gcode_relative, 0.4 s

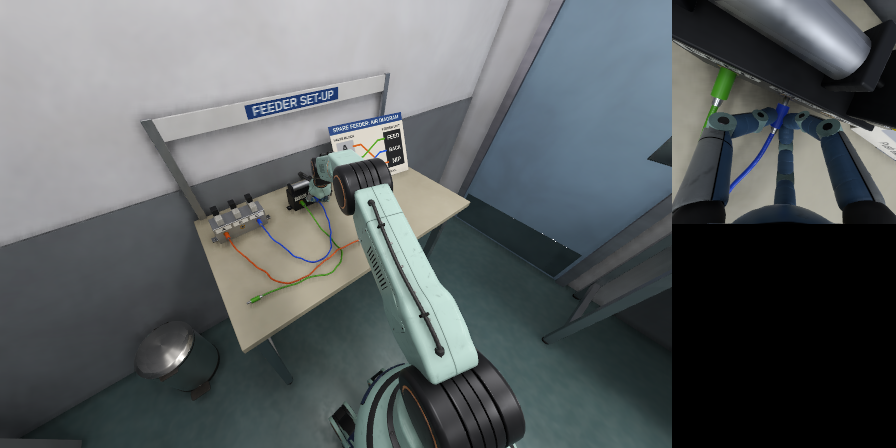R 724 -231 47, 43 -14 -89, -8 -99 12, 6, tips 0 -17 144, 3 5 144, -6 6 143. Base. Camera 38 163 682, 57 -41 -71, -58 -81 0

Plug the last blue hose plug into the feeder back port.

G91 G1 X12.5 Y-0.1 Z0.4 A0.1 B-3.0 C-2.0 S23.1
